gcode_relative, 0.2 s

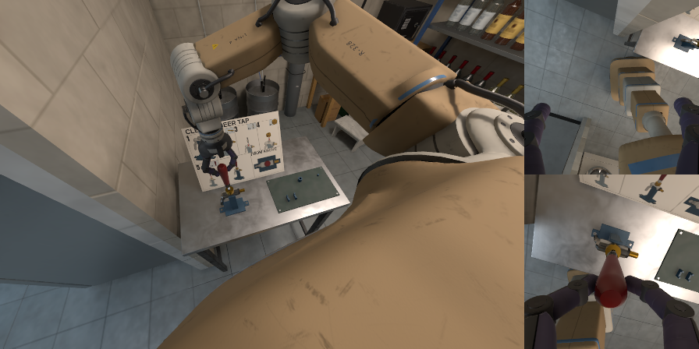R 414 -171 281, 0 0 -100, -14 -99 0, 23, tips 0 -20 145, 0 19 146. L 373 223 614, 0 0 -100, 0 -100 0, 126, tips 0 75 146, 0 -74 147. Base. Head -40 54. Camera 72 -47 735, 44 -38 -81, -65 -76 0

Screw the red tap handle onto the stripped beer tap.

T1 G91 G1 X0.3 Y-1.1 Z-0.6 A0.0 B0.0 C0.0 S7.9
